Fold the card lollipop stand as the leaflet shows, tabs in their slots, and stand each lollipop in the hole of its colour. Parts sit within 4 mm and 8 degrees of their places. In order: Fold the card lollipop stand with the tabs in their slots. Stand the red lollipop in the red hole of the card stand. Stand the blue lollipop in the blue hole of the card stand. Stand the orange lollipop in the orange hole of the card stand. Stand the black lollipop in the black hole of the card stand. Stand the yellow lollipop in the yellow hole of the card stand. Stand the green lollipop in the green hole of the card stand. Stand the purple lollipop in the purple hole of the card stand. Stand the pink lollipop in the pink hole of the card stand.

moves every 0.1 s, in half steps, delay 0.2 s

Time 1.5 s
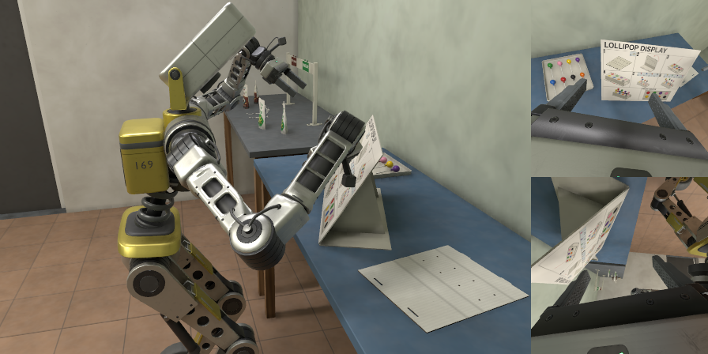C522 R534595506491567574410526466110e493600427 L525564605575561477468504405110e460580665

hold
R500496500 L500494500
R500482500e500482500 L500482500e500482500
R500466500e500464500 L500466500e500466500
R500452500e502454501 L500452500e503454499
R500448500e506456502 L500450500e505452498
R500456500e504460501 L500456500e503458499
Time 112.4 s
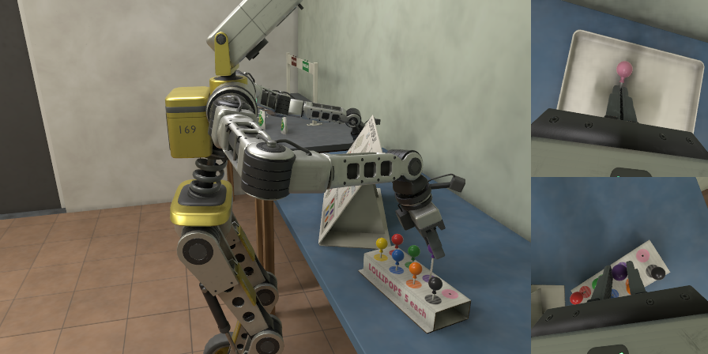C522 R587623453542591502503500400025e499564423 L606650668547588510521500402002e509588664

R500518500 L499484497
R502536501 L500466496
R502542501 L501442486
R500538500 L502424473499504497500
R498528499 L504406457498512495500
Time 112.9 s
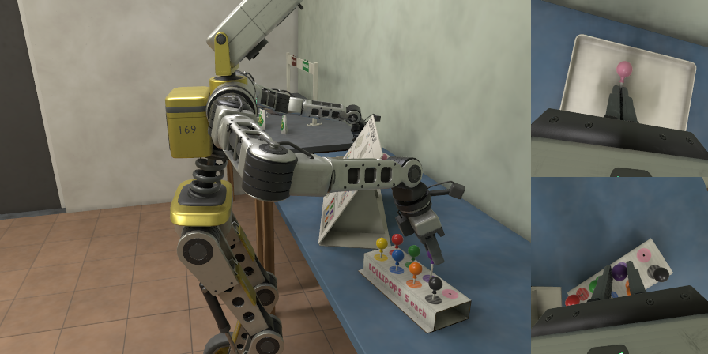C522 R587629453542591502503500400025e500565423 L606643666547588510521500402002e508586666

R500516500498500499511 L504396441497520490500
R500506500 L504394431496524488500
R500502500 L504396424495528485500
L506400419493534484500
R499496502500500500506 L504404413494536483500
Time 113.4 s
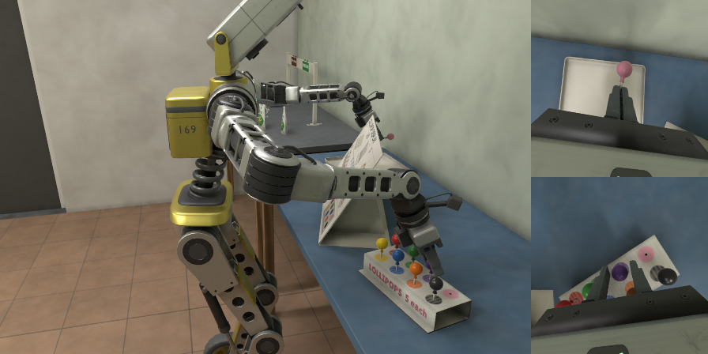C522 R587633453542591501503499400036e500566424 L607619652555584500506497400002e507580669

R498478506 L503408405493540480500
R499456513502502501500 L504414398494542478500
R507432533504504506500 L501424393492544477500
R517416556507508509500e541482512 L500434386492544477500
R523412573512514513500e560482522 L497444381492544477500e529502481
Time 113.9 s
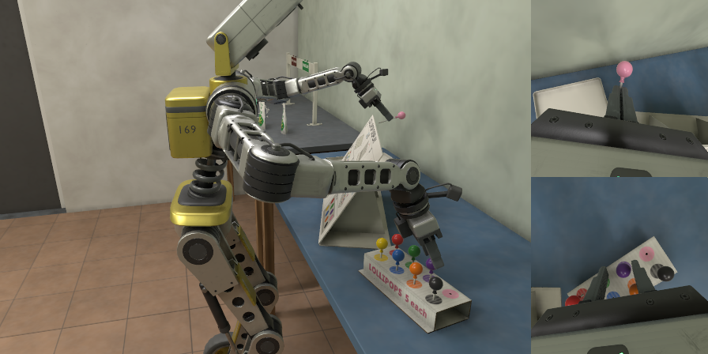C522 R587625456541591502502501400042e501565424 L608592624565570471465494407002e510576668

R526416581517518517500 L495454376494542478500e533504476
R526424586520520521500 L492464372493540480500
R530426587522522521500 L492474372492538482500
R531428590523524524500 L492480372494534483500
R531428592525526525500 L492486372495530485500
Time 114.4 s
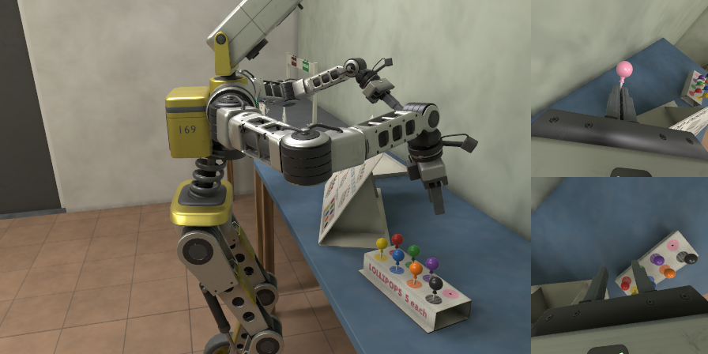C522 R594603478527596511484515402042e520560433 L606580591560555442432499427002e519579661

R531430592527526525500 L490492372496526488500
R531430592527526525500 L490496373496522488500
R532430594525526525500 L491500374495518490500
R534430595523526524500 L492502379497514492500
R535432596524524522500 L491504402498508495500
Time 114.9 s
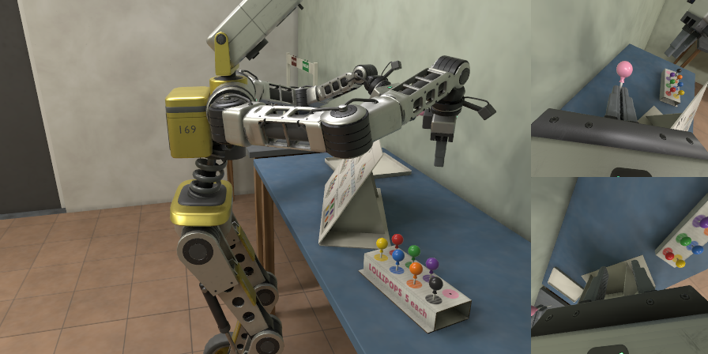C522 R601585500509596527459528413042e536555448 L604578559552547429418505444002e530582648

R534436595522522521500 L495504431
R526450588517518517500 L499502465500500500500
R517470578513514511500 L500500489
R503502559507508505500
R489526545502502501491
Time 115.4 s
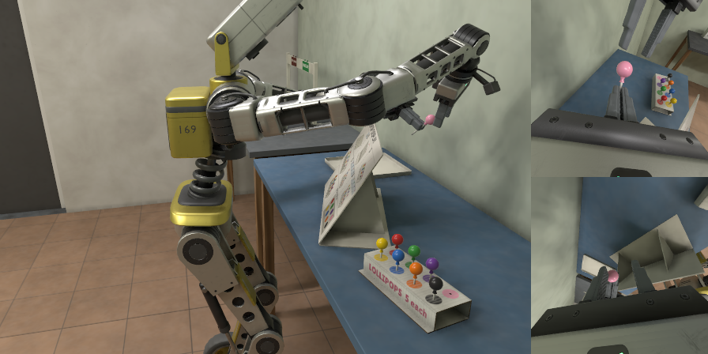C522 R609569525498590543437532429042e548546474 L603579540550545426415507448002e538583635

R484534530
R488524519
R494512510
R499504504500500500488
hold
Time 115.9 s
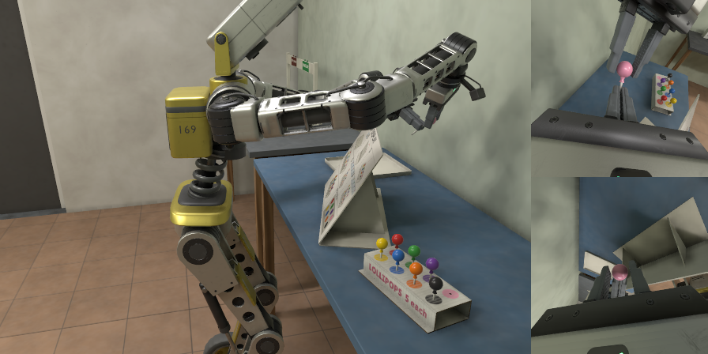C522 R607574535497589545435533431033e549549476 L603579540549545426415507448002e538583635

hold
hold
L500500500500500500532
hold
hold
hold
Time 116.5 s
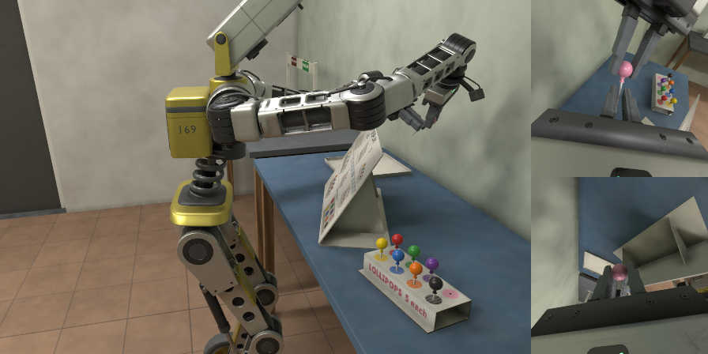C522 R607575535497589545435533431025e549549476 L603579540549545426415507448034e538583635

R501496486498500499500 L496498505
R504492457493496495500 L490496513
R502498423487490489500 L485492522
R495516397481486482500 L482488529
R488534383476482478500e467506414 L481488533
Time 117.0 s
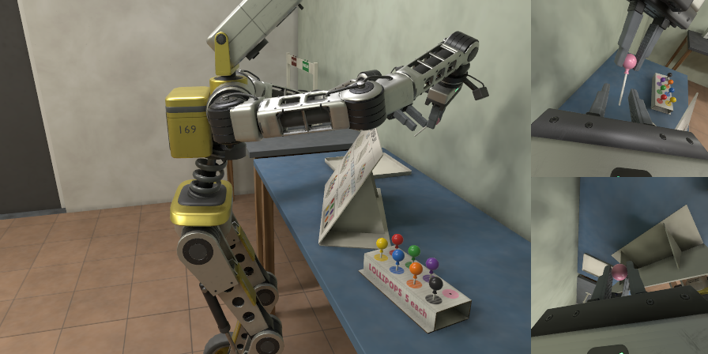C522 R607574529499591542438532429025e549549475 L602578542550545426415507448034e537583636

R484542382475480477500e456510410 L480488535
R483544386473480476500 L480486535
R480548387471480476500 L482486536
R480550387471478476500 L482488534
R482550388471478476500 L483488536
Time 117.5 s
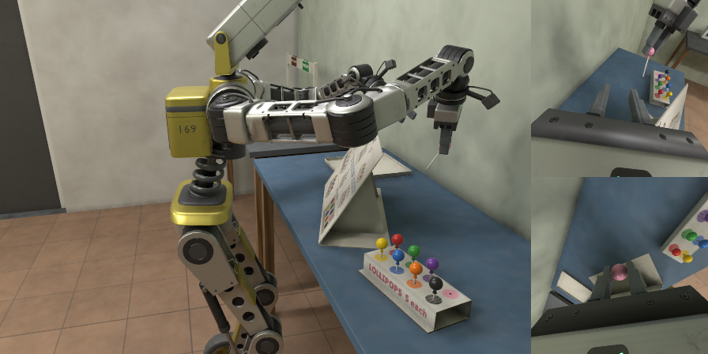C522 R604584499514597522458526413025e539551453 L597575551550545426415507448034e533582644

R481552389471480476500 L485486533
R480552391473482476500 L489488523
R480554393476482480500 L492494514
R480556393479484483500
R480558398484488485500
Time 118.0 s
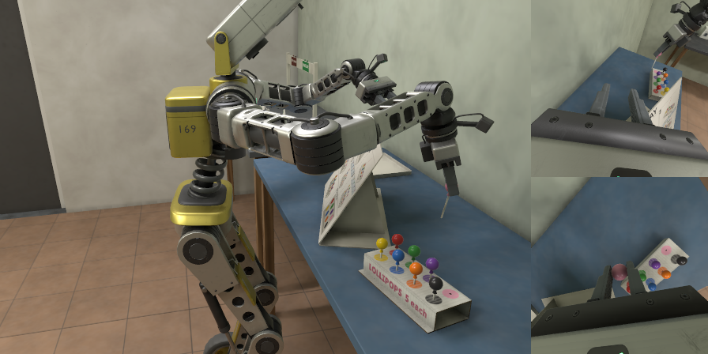C522 R598599466535594500481507402025e517558431 L593572559550545426415507448034e528581652

R479562401490494492500
R480562415
R486556438
R491546464501500498500
R494534483
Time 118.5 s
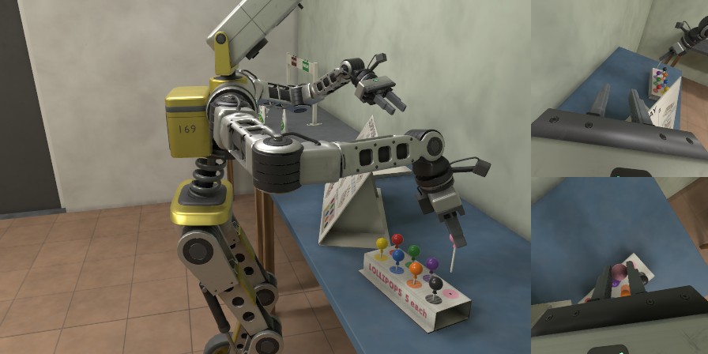C522 R594614443542591495487500401025e503562424 L593572559549545426415507448034e527581652

R498520493
hold
hold
hold
hold
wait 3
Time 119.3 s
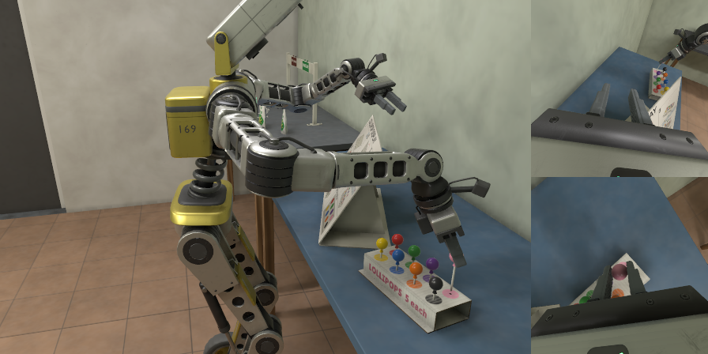C522 R593620440542590495487500401025e500563423 L593572559549545426415507448034e528581652

R498504499
R498506499
R499508497
R501508498
R500510500
R500510500
R500508500
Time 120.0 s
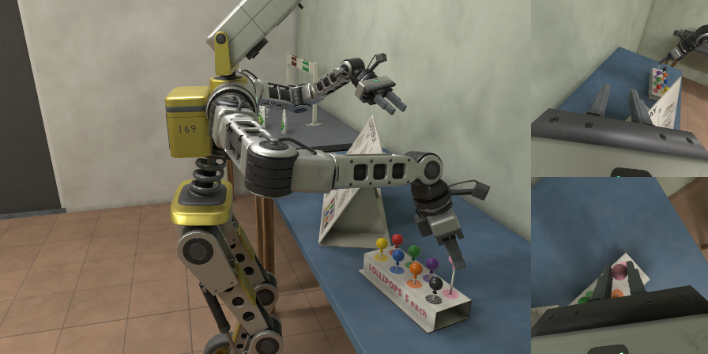C522 R593622439542590495487500401025e500563423 L593572559549545426415507448034e528581652

hold
hold
hold
R500516500498500499500
R499534502
